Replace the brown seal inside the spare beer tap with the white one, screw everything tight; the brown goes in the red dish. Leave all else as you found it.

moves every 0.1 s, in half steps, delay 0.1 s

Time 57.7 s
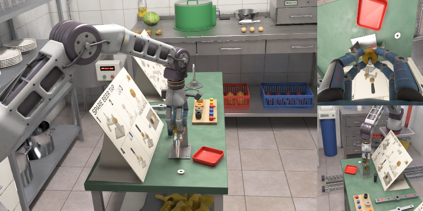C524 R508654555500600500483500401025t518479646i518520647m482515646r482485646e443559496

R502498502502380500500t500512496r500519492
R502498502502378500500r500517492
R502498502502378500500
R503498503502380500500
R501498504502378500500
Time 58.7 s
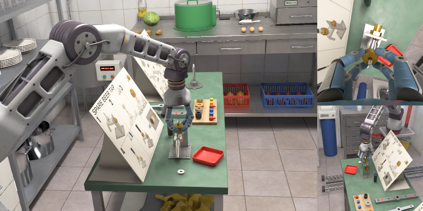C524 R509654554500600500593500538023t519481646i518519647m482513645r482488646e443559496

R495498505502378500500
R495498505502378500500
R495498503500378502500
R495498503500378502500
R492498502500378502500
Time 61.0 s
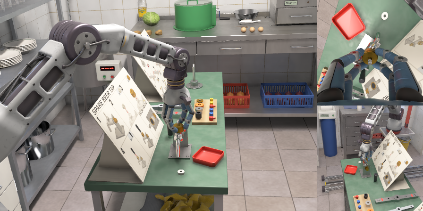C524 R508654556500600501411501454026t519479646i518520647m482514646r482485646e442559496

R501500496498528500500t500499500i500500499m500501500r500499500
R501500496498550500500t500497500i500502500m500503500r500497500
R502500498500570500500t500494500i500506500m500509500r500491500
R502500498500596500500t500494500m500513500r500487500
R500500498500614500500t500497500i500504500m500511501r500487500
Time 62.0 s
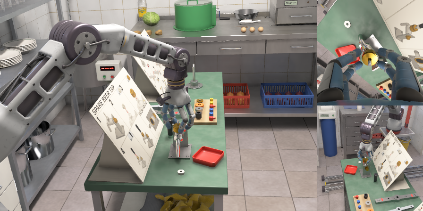C524 R509654555500600500446500584037t519474646i518526647m482526646r482473646e442559496

R500500500500620500500
R500500500500622500500
R500500500500622500500
R500500498500622500500
R500500500500622500500
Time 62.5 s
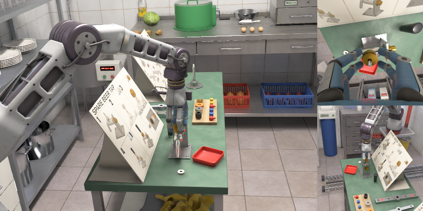C524 R509654555500600500548500588036t519474646i518526647m482526646r482474646e442559496

R500500500498622500500
R500500500498622500500
R500500500500622500500
R500500500500622500500
R500500500500622500500
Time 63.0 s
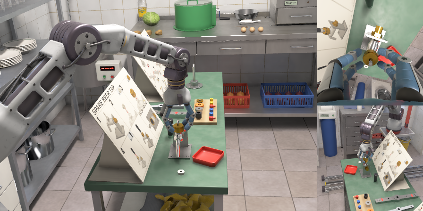C524 R509654555500600500600500499036t519474646i518526647m482526646r482474646e442559496

R500500500498620500500
R500500500498620500500
R500500500498622498500
R500500500500622498500
R500500500500622500500
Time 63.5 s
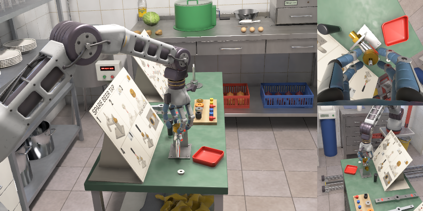C524 R509654555500600500547500412036t519474646i518526647m482526646r482474646e442559496

R500500500500622500500
R500500500498618500500
R498500500498596500500
R500500500500568500500
R500500500500536500500
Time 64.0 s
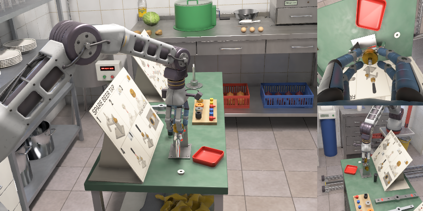C524 R509654555500600500454500411036t519474646i518526647m482526646r482474646e442559496

hold
R500500500500502500500
hold
R500500500
Rt500501500i500498500m500499500r500501500
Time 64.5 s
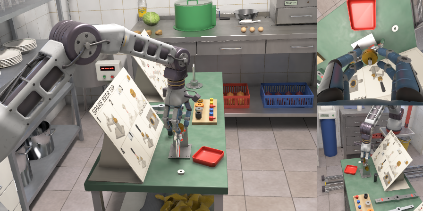C524 R509654555500600501445500416036t519474646i518526647m482526646r482475646e442559496

Rt500504500i500495500m500495500r500504500
hold
R500500500500498500500t500504500i500495500m500495500r500504500
Rt500504500i500495500m500495500r500504500
Rt500504500i500495500m500495500r500504500
Rt500504500i500495500m500495500r500504500
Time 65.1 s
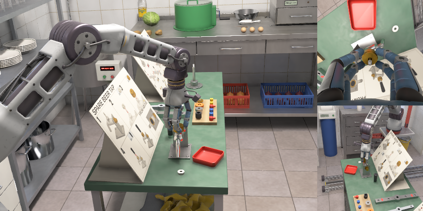C524 R509654555500600501446500416024t519480646i518520647m482519646r482480646e442559496

R500500500500498500500t500499500i500500499m500495500r500504500
R500500500500496500500i500500499m500499500r500504500
R500500500500488500500t500503499i500494498m500496499r500503499
R500500500500476500500t500508498i500487496m500490496r500509497
R500500500500454500500t500512496i500483494m500486494r500513494
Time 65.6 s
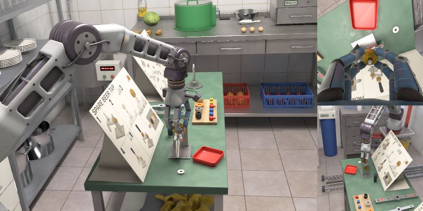C524 R509654555500600500453500412022t519481646i518518646m482516646r482483646e442559496

R500500502500430500500t500510497r500513495
R500500502500406500500i500485495r500513495
R500498502502390500500
R500498500502380500500t499509497i500483494m500486495r500514495
R500498502502378500500t499511496i500480492m500483493r500515494
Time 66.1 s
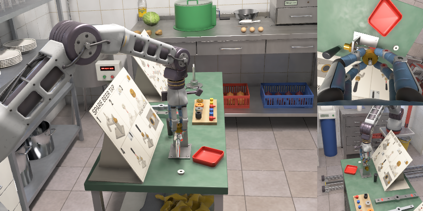C524 R509654555500600500534500406019t519483646i518518646m482515646r482484646e442559496

R500498502500378500500t499512495i500478491m500482492r500517493
R500498502500378502500
R498498502500378502500i500479491
R498498502502378502500
R498498502502378500500
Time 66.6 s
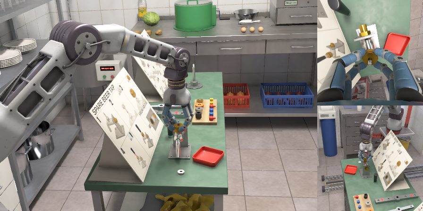C524 R509654555500600500599500485018t519483646i518517646m482515646r482484646e443559496

R498498502502378500500
R497498503500378502500
R497498503500380502500
R497498503500380502500
R497498503500378500500
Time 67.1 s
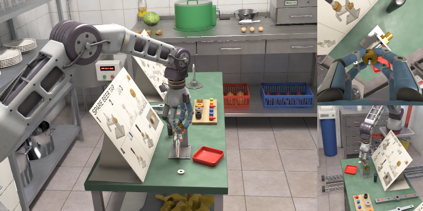C524 R509654555500600500560500580018t519483646i518517646m482515646r482484646e443559496

R496498501500378500500
R496498501500378502500
R496498501500378502500
R496498501500378502500
R496498499500378500500
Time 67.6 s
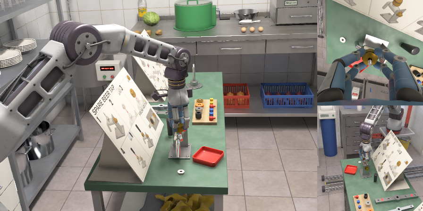C524 R509654555500600500458500591018t519483646i518517646m482515646r482484646e443559496

R496498499500378500500
R496498499500378500500
R496498499500378502500
R498498498500378502500
R498498498500384502500t499513495m500484494
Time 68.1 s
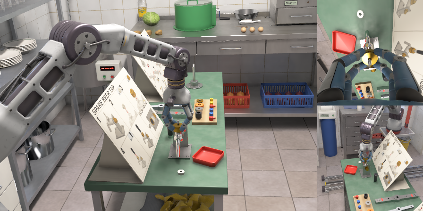C524 R509654555500600500400500506018t519482646i518516646m482514646r482484646e442559496

R498498498500404500500
R500500500500430500500
R500500500500462500500
Rt499511496i500483493m500487495r500514495
Rt499509497i500485495m500489496r500511496
